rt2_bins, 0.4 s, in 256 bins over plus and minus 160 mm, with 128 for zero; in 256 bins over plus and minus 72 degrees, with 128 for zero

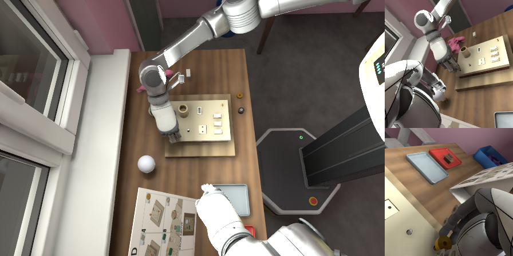R 667 -6 102, 0 0 -100, -26 96 0, 16, tips 16 34 134, 26 67 136, 6 66 135, -11 47 60. L 532 269 288, 0 0 -100, -50 86 0, 74, tips 9 10 133, 16 -112 134, 6 -47 80, -11 -43 71. Base. Camera 578 290 871, 2 -37 -93, -100 0 -3

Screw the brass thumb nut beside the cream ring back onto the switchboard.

0 128 128 122 129 128 128 251 128 128 128 128 128 128 128 129 129 128 128 128 128 128 128 128 128 128 73 128 128 128 128 128 128 128 128 128 128 128 128 128 128 128
